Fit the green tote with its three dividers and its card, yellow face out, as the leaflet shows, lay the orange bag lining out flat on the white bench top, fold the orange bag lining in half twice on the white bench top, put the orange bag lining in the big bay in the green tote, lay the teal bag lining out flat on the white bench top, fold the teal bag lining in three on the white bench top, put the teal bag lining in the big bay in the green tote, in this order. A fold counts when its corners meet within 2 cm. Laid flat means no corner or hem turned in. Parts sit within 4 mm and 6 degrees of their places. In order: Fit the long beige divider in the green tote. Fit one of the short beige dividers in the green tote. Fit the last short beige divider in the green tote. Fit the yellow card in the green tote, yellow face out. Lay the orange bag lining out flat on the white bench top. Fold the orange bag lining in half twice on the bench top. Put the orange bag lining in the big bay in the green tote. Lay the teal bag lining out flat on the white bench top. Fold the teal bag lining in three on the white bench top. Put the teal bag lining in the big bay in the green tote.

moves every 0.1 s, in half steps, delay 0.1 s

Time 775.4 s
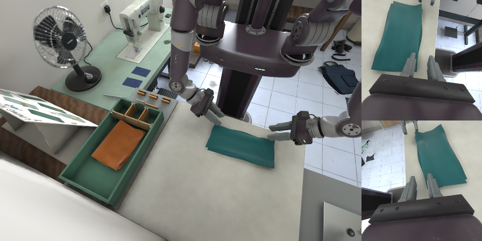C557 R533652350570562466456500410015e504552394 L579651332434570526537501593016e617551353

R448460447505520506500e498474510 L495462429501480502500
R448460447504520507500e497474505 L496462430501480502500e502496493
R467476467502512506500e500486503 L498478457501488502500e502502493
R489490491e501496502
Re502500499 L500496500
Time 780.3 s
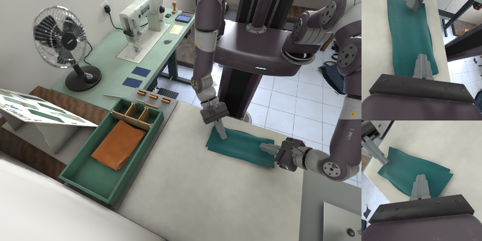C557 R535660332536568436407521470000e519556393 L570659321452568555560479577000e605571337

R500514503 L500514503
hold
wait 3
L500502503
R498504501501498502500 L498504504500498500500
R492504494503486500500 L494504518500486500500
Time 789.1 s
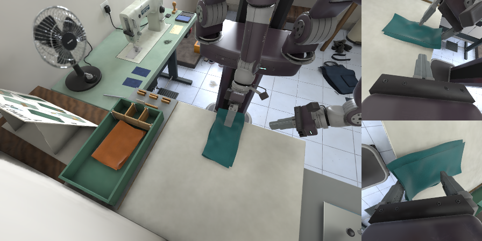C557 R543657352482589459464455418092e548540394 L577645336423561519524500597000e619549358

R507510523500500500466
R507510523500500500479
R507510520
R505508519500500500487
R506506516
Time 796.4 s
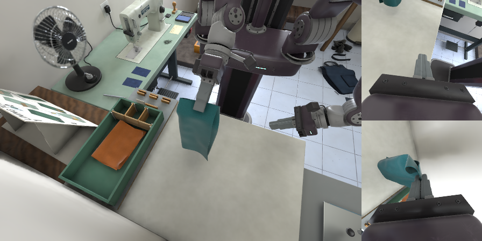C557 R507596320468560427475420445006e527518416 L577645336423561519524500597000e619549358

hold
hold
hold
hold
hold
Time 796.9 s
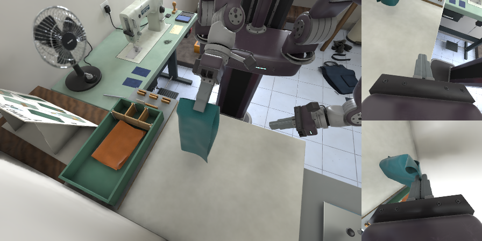C557 R507596320468560427475420445006e527518416 L577645336423561519524500597000e619549358

hold
hold
hold
hold
hold
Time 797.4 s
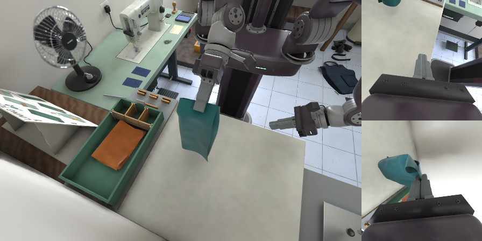C557 R507596320468560427475420445006e527518416 L577645336423561519524500597000e619549358

hold
hold
hold
R465488496498500501500
R430476488497500503500
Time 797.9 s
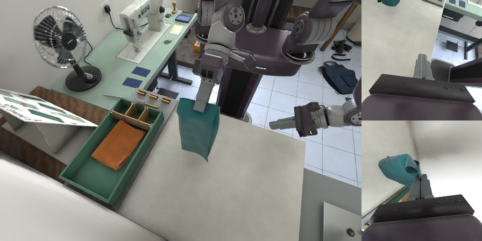C557 R504595319467559427476420446006e526518416 L577645336423561519524500597000e619549358

R412472485496500501500
R412470485496500501500
R413472487494500502500
R415474486
R415478486497500503500
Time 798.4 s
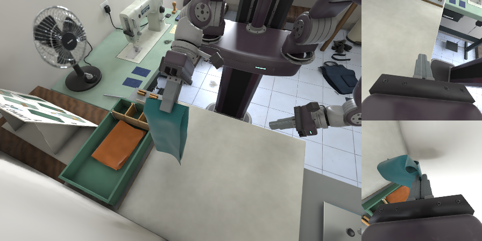C557 R481588315467557424477418448006e519519415 L577645336423561519524500597000e619549358

R415482486497500503500
R416488487
R417490489496500501500
R417492489
R416494487497500503500
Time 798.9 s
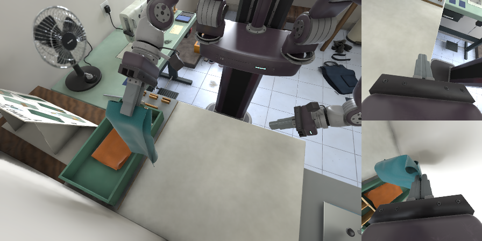C557 R459586311467555423478416450006e510528411 L577645336423561519524500597000e619549358

R417496486497502503500
R421498483
R426498481496500501500
R432500481
R441502479497500503500
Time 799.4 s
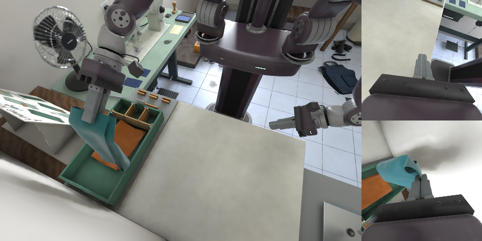C557 R439586306466553422478415451006e498537404 L577645336423562519524500597000e619549358

R447504477
R450506474497502503490
R454508473
R460512474
R465514477
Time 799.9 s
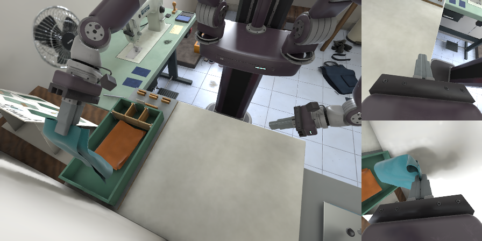C557 R425588299465552422479415452005e489545396 L577645336423562519524500597000e619548358

R475518482
R483522486
R490526488
R495530491
R498534494502500499500
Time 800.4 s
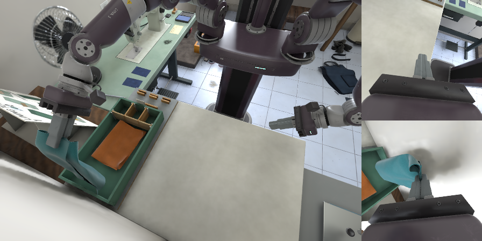C557 R420595295465552422479415453006e485553392 L577645336423562519524500597000e619548358

R499530496
R502518499
R501506502
hold
hold
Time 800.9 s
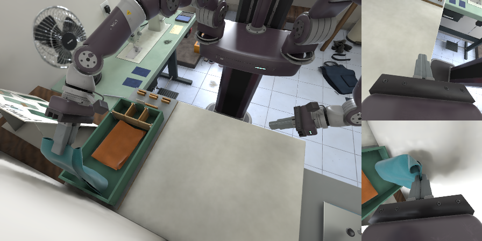C557 R420600294465553422478415452006e484556391 L577645336423562519524500597000e619548358

hold
hold
R503496503
R504496502
hold
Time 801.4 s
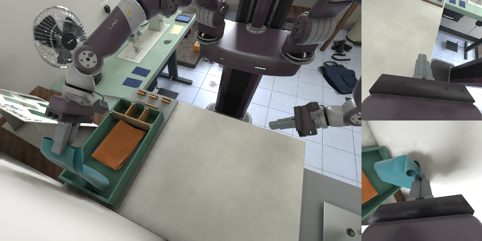C557 R420600294465553422478415452006e484556391 L577645336423562519524500597000e619548358

hold
hold
hold
hold
hold
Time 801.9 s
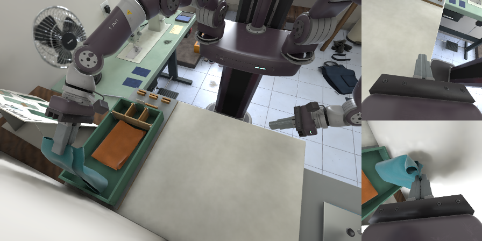C557 R420600294465553422478415452006e484556391 L577645336423562519524500597000e619548358

hold
hold
hold
hold
hold
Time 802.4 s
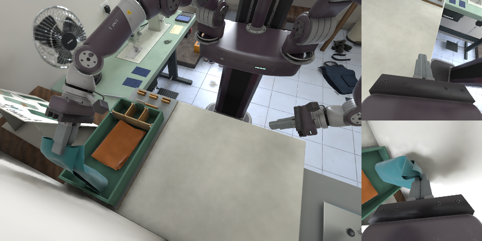C557 R420600294465553422478415452006e484556391 L577645336423562519524500597000e619548358

hold
hold
hold
hold
hold
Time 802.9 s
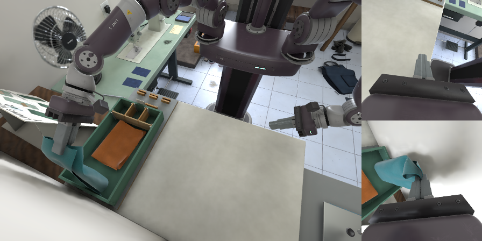C557 R420600294465553422478415452006e484556391 L577645336423562519524500597000e619548358

R503498503500498500500
hold
hold
hold
hold
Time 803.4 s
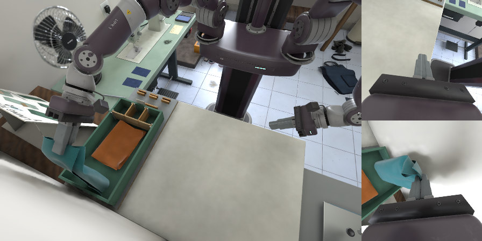C557 R420600294466553422479415452006e484556391 L577645336423562519524500597000e619548358

hold
hold
hold
hold
hold
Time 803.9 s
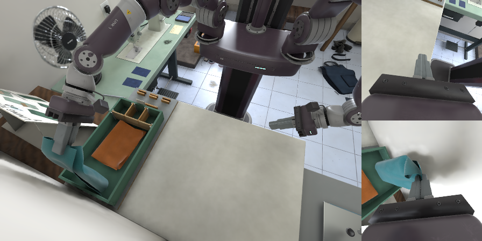C557 R420600294466553422479415452006e484556391 L577645336423562519524500597000e619548358

hold
hold
hold
hold
hold
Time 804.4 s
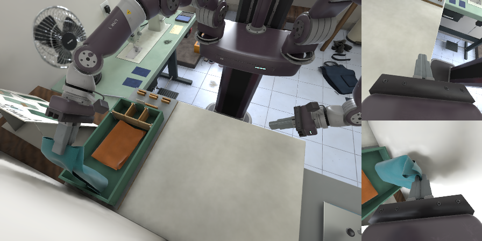C557 R420600294466553422479415452005e484556391 L577645336423562519524500597000e619548358

hold
hold
hold
hold
hold
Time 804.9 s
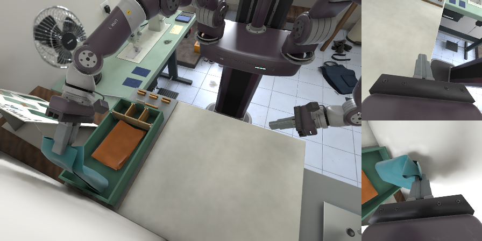C557 R420600294466553422479415452005e484556391 L577645336423562519524500597000e619548358

hold
hold
hold
hold
hold
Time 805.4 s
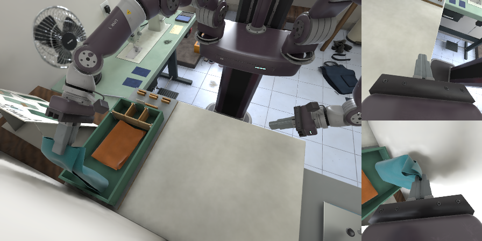C557 R420600294466553422479415452005e484556391 L577645336423562519524500597000e619548358

hold
hold
hold
hold
hold
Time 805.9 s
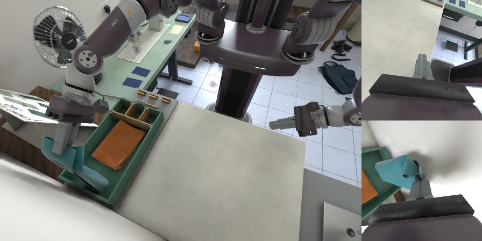C557 R420600294466553422479415452005e484556391 L577645336423562519524500597000e619548358

hold
hold
hold
hold
hold
hold
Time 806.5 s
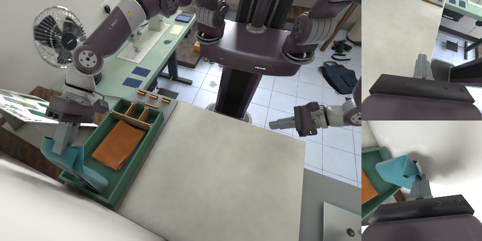C557 R420600294466553422479415452004e484556391 L577645336423562519524500597000e619548358

hold
hold
R500498500
R495500491498500501500
R492504481497500503500
R489508475496500501500
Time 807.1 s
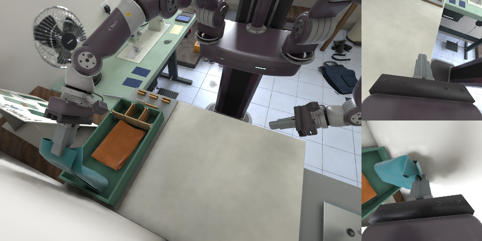C557 R419600292466552422479415452004e483559389 L577645336423562519524500597000e619548358

R489508475496500501500
R493510482
R498516491
R501518502500500500500
R506520513504500499500
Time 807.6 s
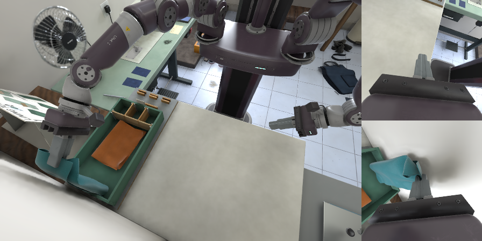C557 R418605287466551421479414454004e482565386 L577645336423562519524500597000e619548358

R509518526506500498500
R515516537507500496500
R518518543507500496500
R520522546510500497500
R521528547510500497500
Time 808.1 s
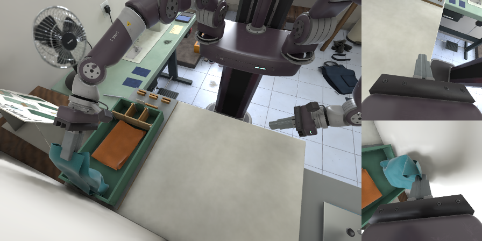C557 R421610296467556424477417449004e484559391 L577645336423562519524500597000e619549358

R521532547509500495500
R521538547510500494500
R523542549513500494500
R524542550513500494500
R523542552513500494500
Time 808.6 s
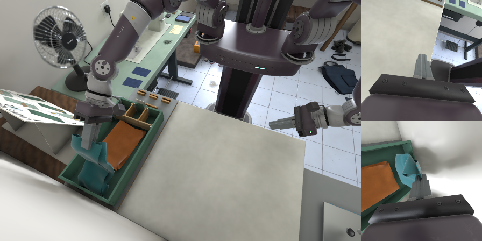C557 R427620308469564430474423441004e487555396 L577645336423562519524500597000e619549358

R521544550513500494500
R521544550513500494500
R521542550513500494500
R521540550513498494500
R523540549515498493500
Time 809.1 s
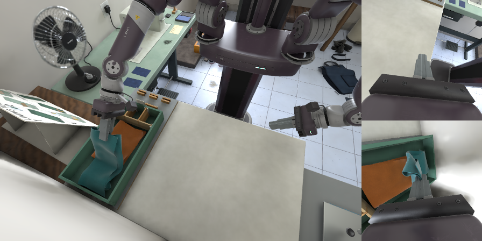C557 R432631320473573437470432433004e488553400 L577645336423562519524500597000e619549358

R521540547515500493500
R520536546516500494500
R519534544516500494500
R516528541515500493500
R517526538513500494500
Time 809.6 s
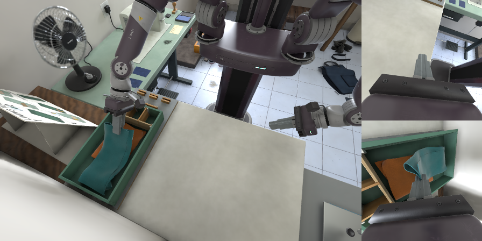C557 R437641332477582447467443425004e488550401 L577645336423562519524500597000e619549358

R517526538516500494500
R517522536515500496500
R512514524509500495500
hold
R500498503
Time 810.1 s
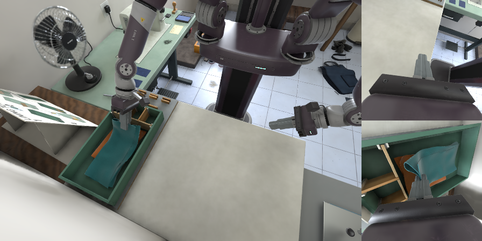C557 R440645338481587455465451420004e487549401 L577645336423562519524500597000e619549358

hold
hold
hold
R503508503504500499500
R503518503509500498500
R503522503510500497500
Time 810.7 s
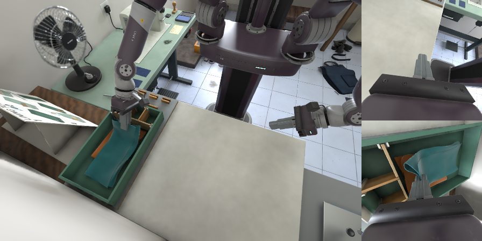C557 R440647338481589457464453419004e487550400 L577645336423562519524500597000e619549358

R501518504507500496515
R502500506
R504476507498500501500
R501452502488500505500
R498436494481500508500
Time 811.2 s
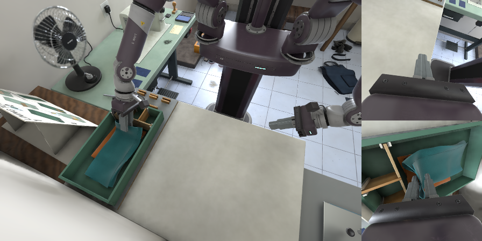C557 R440645339481588457464453419019e487548401 L577645336423562519524500597000e619549358

R495428488476500509500
R493430485476500509500
R494454490485500507500
R497482497494500502500
hold
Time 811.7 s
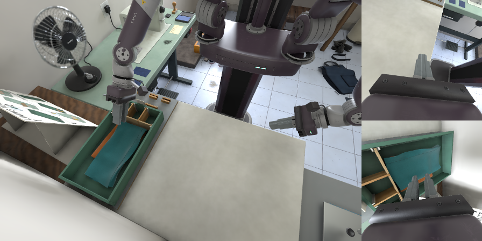C557 R439632336476580445468440427019e492544407 L577645336423562519524500597000e619549358

hold
R481506474494502500496
R459512445488504502491
R449516430487506500500
R448514429486506502500
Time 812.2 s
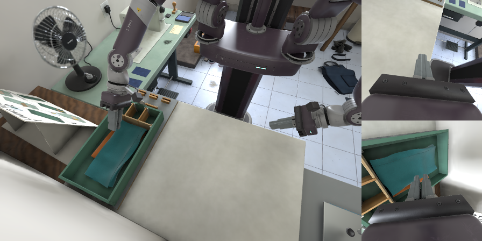C557 R432634326474577441466436431009e487551401 L577645336423562519524500597000e619549358

R449512430486506502500
R452514433484506500491
R457518440484506500500
R459524445486506502500
R466526453488506502500
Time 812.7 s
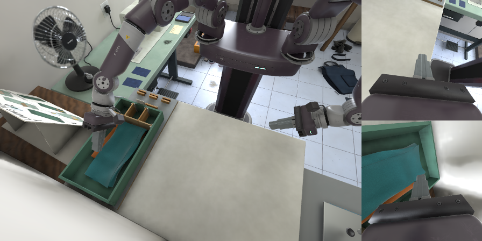C557 R419640310471569434462428441000e479568392 L577645336423562519524500597000e619548358

R474530459491506502500
R478532464493506501500
R477534467493506501500
R479536468493506501500
R482536473493504501500
